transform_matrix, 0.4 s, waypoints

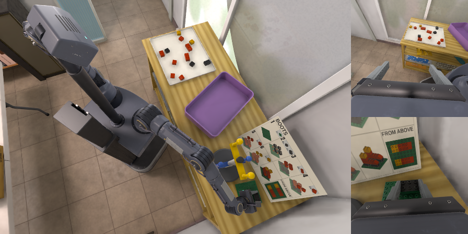R 66 -927 45, 58 -58 -57, -71 -71 -1, 46. L 217 422 318, 71 -34 -62, -43 -90 0, 110. Base. Camera -153 -482 1156, 31 18 -94, 56 -83 2
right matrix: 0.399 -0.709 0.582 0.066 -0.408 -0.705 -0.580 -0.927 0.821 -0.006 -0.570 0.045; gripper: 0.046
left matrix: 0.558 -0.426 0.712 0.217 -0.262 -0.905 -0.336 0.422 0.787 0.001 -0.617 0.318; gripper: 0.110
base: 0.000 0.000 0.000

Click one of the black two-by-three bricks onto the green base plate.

right matrix: 0.398 -0.710 0.581 0.068 -0.406 -0.704 -0.582 -0.931 0.822 -0.004 -0.569 0.033; gripper: 0.037
left matrix: 0.559 -0.426 0.711 0.217 -0.261 -0.905 -0.337 0.422 0.787 0.003 -0.617 0.318
